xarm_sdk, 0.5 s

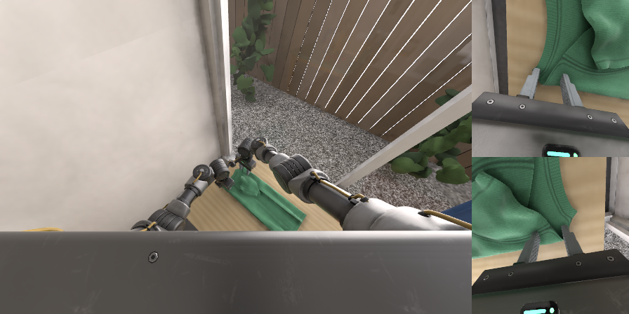R 540 -51 16, -8 2 -100, 68 73 -4, 42. L 447 54 17, 4 -9 -100, -68 -73 3, 40. Base. Head 0 58. Camera 118 0 839, 53 0 -85, 0 -100 0
right.set_servo_cartesian([540.5, -51.4, 15.6, -177.7, -3.8, 137.0])
right.set_gripper_position(323)
left.set_servo_cartesian([446.6, 53.7, 17.4, 178.1, -5.2, -42.7])
left.set_gripper_position(306)
base.move(0.0, 0.0, 0.0)
head.move(-0.1, 58.0)

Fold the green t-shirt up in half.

right.set_servo_cartesian([536.5, -55.4, 14.4, -177.7, -3.9, 137.0])
right.set_gripper_position(230)
left.set_servo_cartesian([442.6, 49.6, 16.6, 178.1, -5.2, -42.7])
left.set_gripper_position(229)
